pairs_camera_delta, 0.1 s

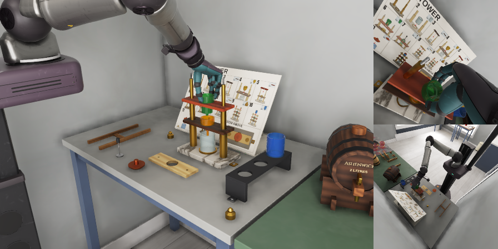R 71 -94 1103, 10 95 29, 71 -28 65, 43, tips 15 15 124, 24 73 126, 6 72 125, -10 43 56, -22 42 51. Base. Camera 526, -4 -93 -36

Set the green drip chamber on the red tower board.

position x=+0 y=+1 z=+0 grip=-14 thumb thumb_x=+1 thumb_y=+6 thumb_z=-1 index index_x=-1 index_y=-4 index_z=-1 middle middle_x=+0 middle_y=-4 middle_z=-1 ring ring_x=+0 ring_y=-1 ring_z=+0 little little_x=+0 little_y=+0 little_z=+0
